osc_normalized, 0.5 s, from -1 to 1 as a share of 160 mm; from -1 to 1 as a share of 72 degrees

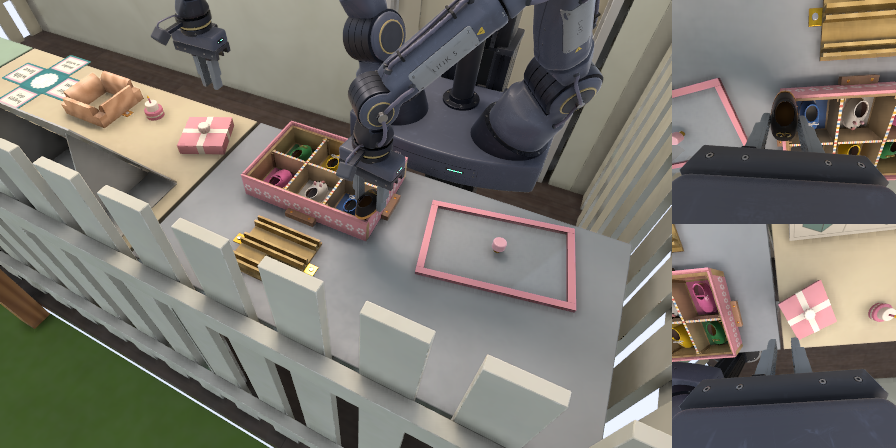R 309 -482 181, 0 0 -100, 0 -100 0, 20. L 405 -46 99, 0 0 -100, -15 -99 0, 39. Base. Camera 937 190 732, -55 -32 -77, -47 88 -4

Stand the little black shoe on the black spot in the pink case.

[0.000, 0.000, 0.000, 0.000, 0.000, 0.000, 0.64, -0.692, -0.270, -0.035, -0.002, 0.000, 0.073, 0.37, 0.000, 0.000, 0.000]
